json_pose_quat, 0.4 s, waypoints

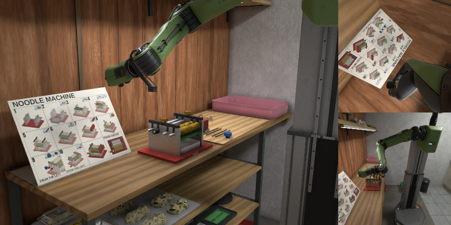R 188 -664 321, -79 -58 -22, 61 -76 -22, 6, tips 16 32 124, 16 61 125, 7 45 63, -10 43 56. Base. Camera 1088 111 469, -83 -52 -22, -53 85 0
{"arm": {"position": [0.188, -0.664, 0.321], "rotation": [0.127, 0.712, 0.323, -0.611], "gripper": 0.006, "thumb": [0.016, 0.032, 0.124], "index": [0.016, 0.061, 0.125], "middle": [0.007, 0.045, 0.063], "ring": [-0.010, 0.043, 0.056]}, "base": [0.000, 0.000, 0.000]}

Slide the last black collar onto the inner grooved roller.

{"arm": {"position": [0.146, -0.648, 0.279], "rotation": [-0.025, 0.608, 0.391, -0.691], "gripper": 0.000, "thumb": [0.017, 0.047, 0.119], "index": [0.018, 0.045, 0.120]}, "base": [0.000, 0.000, 0.001]}
